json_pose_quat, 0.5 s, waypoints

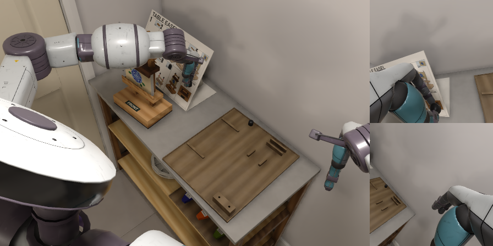R 576 -387 421, 0 0 -100, 100 0 0, 119, tips 21 -14 152, 30 130 154, 6 130 155. L 831 197 226, -8 -1 -100, -98 -18 8, 5, tips 21 -39 153, 24 -74 154, 9 -56 79. Base. Camera -27 -307 1129, 55 34 -76, 52 -86 0
{"right": {"position": [0.576, -0.387, 0.421], "rotation": [0.001, -0.707, -0.707, -0.001], "gripper": 0.119, "thumb": [0.021, -0.014, 0.152], "index": [0.030, 0.130, 0.154], "middle": [0.006, 0.130, 0.155]}, "left": {"position": [0.831, 0.197, 0.226], "rotation": [0.029, 0.768, -0.639, -0.031], "gripper": 0.005, "thumb": [0.021, -0.039, 0.153], "index": [0.024, -0.074, 0.154], "middle": [0.009, -0.056, 0.079]}, "base": [0.000, 0.000, 0.000]}

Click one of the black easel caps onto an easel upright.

{"right": {"rotation": [0.000, -0.707, -0.707, 0.000]}, "left": {"position": [0.815, 0.278, 0.324], "rotation": [0.038, 0.686, -0.726, -0.043], "gripper": 0.000, "thumb": [0.023, -0.058, 0.148], "index": [0.026, -0.058, 0.149]}}
